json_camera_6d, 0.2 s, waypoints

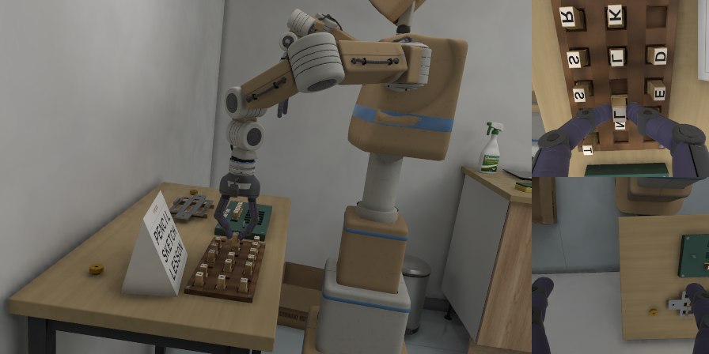R 58 -228 1572, -11 97 23, -16 21 -96, 126, tips 0 -74 146, 0 74 147. L -72 132 1052, -11 97 23, -99 -13 6, 9, tips 0 13 146, 0 -14 146. Base. Camera 443, 11 -97 -23
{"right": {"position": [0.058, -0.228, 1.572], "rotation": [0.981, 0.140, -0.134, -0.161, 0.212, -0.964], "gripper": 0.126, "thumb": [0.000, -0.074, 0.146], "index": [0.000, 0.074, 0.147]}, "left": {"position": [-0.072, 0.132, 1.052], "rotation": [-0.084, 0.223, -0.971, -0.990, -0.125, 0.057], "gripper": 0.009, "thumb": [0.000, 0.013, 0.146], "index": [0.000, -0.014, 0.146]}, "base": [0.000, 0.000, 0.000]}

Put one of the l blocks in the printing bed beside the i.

{"right": {"position": [0.058, -0.228, 1.573], "rotation": [0.981, 0.140, -0.134, -0.161, 0.210, -0.964], "gripper": 0.126, "thumb": [0.000, -0.074, 0.146], "index": [0.000, 0.074, 0.147]}, "left": {"position": [-0.073, 0.101, 1.093], "rotation": [-0.085, 0.221, -0.972, -0.991, -0.122, 0.059], "gripper": 0.000, "thumb": [0.000, 0.010, 0.145], "index": [0.000, -0.010, 0.145]}, "base": [0.000, 0.000, 0.000]}
